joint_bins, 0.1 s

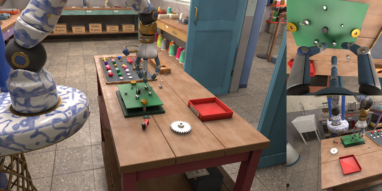R joints 8 27 30 108 -17 49 -34, 478 125 951, 0 1 -100, 43 90 1, 44, tips 0 -30 147, 26 15 147, -26 15 147. Torso joints 544. Base. Camera 219 -740 1300, 25 87 -44, 96 -27 2

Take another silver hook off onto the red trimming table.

127 130 127 129 126 125 129 59 128 130 128 126 127 128 130 127 128 128 128 128 128
